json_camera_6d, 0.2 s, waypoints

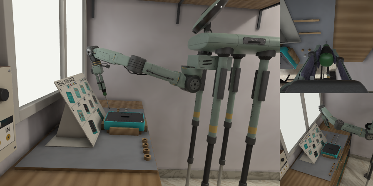R -257 -45 1293, 22 96 19, -1 -19 98, 31. Base. Camera 1144, 6 -98 -19
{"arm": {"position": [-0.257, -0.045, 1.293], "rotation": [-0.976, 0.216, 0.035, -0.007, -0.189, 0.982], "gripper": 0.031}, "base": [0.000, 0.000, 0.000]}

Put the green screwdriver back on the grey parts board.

{"arm": {"position": [-0.285, -0.031, 1.295], "rotation": [-0.990, 0.141, 0.019, -0.007, -0.182, 0.983], "gripper": 0.023}, "base": [0.000, 0.000, 0.000]}
